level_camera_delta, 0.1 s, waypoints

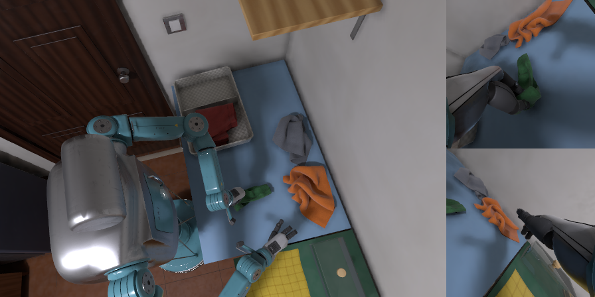R 150 1140 65, 31 93 21, 77 -38 51, 0, tips 64 96 80, 23 81 105, 5 85 111. L -36 1164 214, -16 98 -14, -70 -21 -68, 1, tips 14 -33 125, 22 -48 125, 6 -50 126. Base. Camera 2044, -7 93 37, 100 7 0

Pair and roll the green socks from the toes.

R500501500501501499500t500500500i500500500m500500500 L500501499500500500499t504470488i496517491m499510494 B500501500
